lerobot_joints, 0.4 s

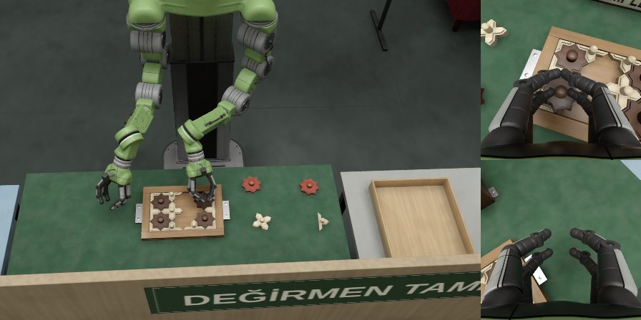R joints 10 -24 83 58 135 98 -98, 586 -356 107, 51 -35 -79, -57 -82 0, 28, tips 18 -22 146, 18 22 146, -18 22 146, -18 -22 146. L joints -40 -10 53 71 114 106 -75, 557 -22 52, 65 17 -75, 25 -97 1, 0, tips 18 6 146, 18 -7 146, -18 -17 147, -18 19 147. Torso joints 683. Base. Camera 1506 -63 1674, -56 10 -82, 9 99 5
{"right_j1.pos": 10.4, "right_j2.pos": -24.0, "right_j3.pos": 83.3, "right_j4.pos": 57.6, "right_j5.pos": 135.3, "right_j6.pos": 98.0, "right_j7.pos": -98.1, "right_grip.pos": 22, "right_thumb_x.pos": 18.4, "right_thumb_y.pos": -21.9, "right_thumb_z.pos": 146.3, "right_index_x.pos": 18.4, "right_index_y.pos": 22.2, "right_index_z.pos": 146.1, "right_middle_x.pos": -18.4, "right_middle_y.pos": 22.1, "right_middle_z.pos": 146.5, "right_ring_x.pos": -18.4, "right_ring_y.pos": -22.2, "right_ring_z.pos": 146.3, "left_j1.pos": -39.8, "left_j2.pos": -9.7, "left_j3.pos": 53.4, "left_j4.pos": 70.9, "left_j5.pos": 113.8, "left_j6.pos": 105.8, "left_j7.pos": -75.4, "left_grip.pos": 0, "left_thumb_x.pos": 18.4, "left_thumb_y.pos": 6.1, "left_thumb_z.pos": 145.7, "left_index_x.pos": 18.4, "left_index_y.pos": -6.9, "left_index_z.pos": 145.7, "left_middle_x.pos": -18.4, "left_middle_y.pos": -17.0, "left_middle_z.pos": 146.7, "left_ring_x.pos": -18.4, "left_ring_y.pos": 18.7, "left_ring_z.pos": 146.7, "t1.pos": 682.7, "forward.pos": 0.0, "left.pos": 0.0, "turn_left.pos": 0.0}

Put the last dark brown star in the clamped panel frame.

{"right_j1.pos": 10.4, "right_j2.pos": -24.0, "right_j3.pos": 83.3, "right_j4.pos": 57.6, "right_j5.pos": 135.3, "right_j6.pos": 98.0, "right_j7.pos": -98.1, "right_grip.pos": 22, "right_thumb_x.pos": 18.4, "right_thumb_y.pos": -22.1, "right_thumb_z.pos": 146.1, "right_index_x.pos": 18.4, "right_index_y.pos": 22.3, "right_index_z.pos": 146.1, "right_middle_x.pos": -18.4, "right_middle_y.pos": 21.6, "right_middle_z.pos": 146.0, "right_ring_x.pos": -18.4, "right_ring_y.pos": -22.3, "right_ring_z.pos": 146.4, "left_j1.pos": -39.7, "left_j2.pos": -10.0, "left_j3.pos": 52.7, "left_j4.pos": 71.3, "left_j5.pos": 114.4, "left_j6.pos": 104.6, "left_j7.pos": -74.7, "left_grip.pos": 0, "left_thumb_x.pos": 18.4, "left_thumb_y.pos": 3.9, "left_thumb_z.pos": 144.7, "left_index_x.pos": 18.4, "left_index_y.pos": -3.3, "left_index_z.pos": 144.9, "left_middle_x.pos": -18.4, "left_middle_y.pos": -11.6, "left_middle_z.pos": 145.1, "left_ring_x.pos": -18.4, "left_ring_y.pos": 13.8, "left_ring_z.pos": 145.3, "t1.pos": 682.7, "forward.pos": 0.0, "left.pos": 0.0, "turn_left.pos": 0.0}
